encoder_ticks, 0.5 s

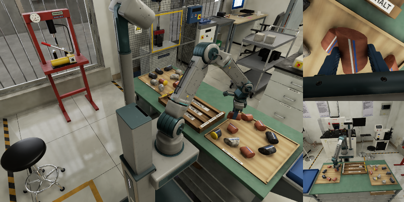R joints -14 33 -29 107 22 46 27, 546 -77 114, 0 0 -100, 81 58 0, 49. Torso joints 556. Base. Camera -386 -467 886, 46 65 -60, 81 -59 -1
1893,2427,1713,3260,2302,2567,2353,49,556,0,0,2048

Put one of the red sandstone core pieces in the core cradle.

1844,2322,1852,3401,2173,2483,2026,38,556,0,0,2048
